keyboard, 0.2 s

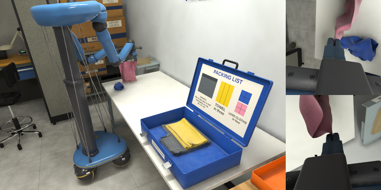R -121 580 2123, 13 91 40, -30 -35 89, 2. L -295 591 2072, 13 91 41, 30 35 -89, 2. Base. Camera 850, -3 43 90, 100 7 0

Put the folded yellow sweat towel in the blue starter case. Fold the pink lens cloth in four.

R> a10 r21 s3 i3 x1 L> a16 r21 s5 i3 l1
